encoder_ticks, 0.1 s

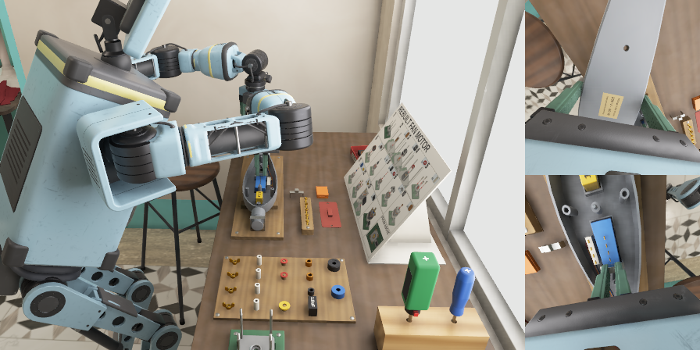R joints 122 19 -104 94 -88 78 21, 500 -55 48, -1 -1 -100, -81 59 0, 11. L joints 120 22 -87 75 -90 94 -114, 597 122 126, 0 0 -100, 22 -98 0, 100. Torso joints 375. Base. Camera -167 -1051 716, 49 72 -49, 83 -56 0
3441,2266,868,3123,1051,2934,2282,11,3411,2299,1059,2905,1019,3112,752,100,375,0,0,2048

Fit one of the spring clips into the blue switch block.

3444,2267,870,3124,1053,2937,2282,24,3410,2299,1059,2906,1019,3112,753,90,375,0,0,2048
